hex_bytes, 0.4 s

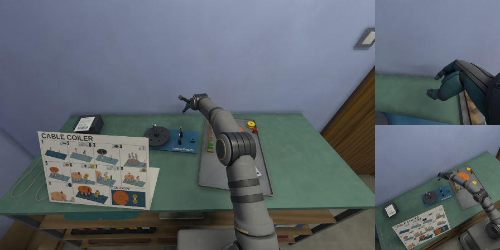R -12 527 711, -52 82 21, 36 -1 93, 17, tips 13 19 104, 13 60 105, 5 36 62. Base. Camera 675, 0 68 74, 100 0 0

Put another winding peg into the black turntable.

43BA206856CB760A01CA7800800800800800800800800800800800800
